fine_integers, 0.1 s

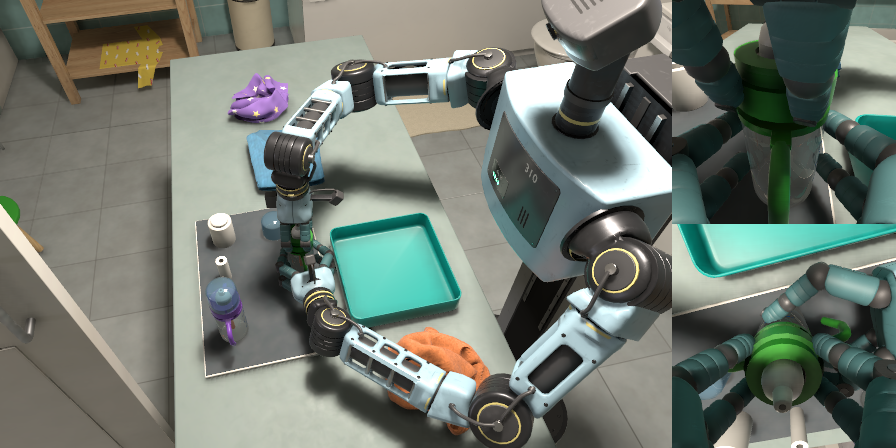R 485 -120 128, 0 0 -100, 23 97 0, 38, tips 19 -27 130, 19 27 131, -19 28 131, -19 -27 130. L 485 -112 70, 7 -97 -25, -100 -8 0, 49, tips 19 32 131, 19 -33 131, -19 -32 131, -19 31 131. Base. Camera 542 536 937, -13 -63 -76, -98 22 -2
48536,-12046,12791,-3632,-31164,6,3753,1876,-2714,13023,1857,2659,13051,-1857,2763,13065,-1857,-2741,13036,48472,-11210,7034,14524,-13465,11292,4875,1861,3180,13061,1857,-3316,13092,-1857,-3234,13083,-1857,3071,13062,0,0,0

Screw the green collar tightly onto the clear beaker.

48556,-12072,12823,-3630,-31151,5,2417,1898,-2508,12922,1857,2264,12952,-1857,2360,12966,-1857,-2339,12937,48519,-11234,7045,14525,-13438,11304,3401,1859,1179,12560,1857,-307,12190,-1857,-231,12085,-1857,167,12161,-11,6,-1
